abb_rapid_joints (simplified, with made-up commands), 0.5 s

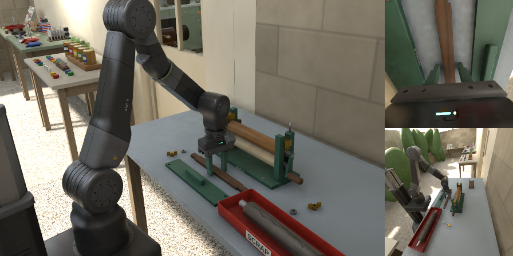R joints -4 31 103 0 47 -77, 469 -38 14, 0 0 -100, -99 16 0, 44. Torso joints 343. Base. Camera -256 -797 619, 59 71 -40, 75 -66 -6
MoveAbsJ [-3.8,30.8,102.5,0.2,46.6,-76.9], v10, fine, tool0;
g_MoveTo 44.4;
Set_torso [343.5];
Set_base [0.0,0.0,0.0];

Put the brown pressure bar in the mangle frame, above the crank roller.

MoveAbsJ [-3.8,30.9,102.5,0.2,46.6,-76.9], v10, fine, tool0;
g_MoveTo 0.0;
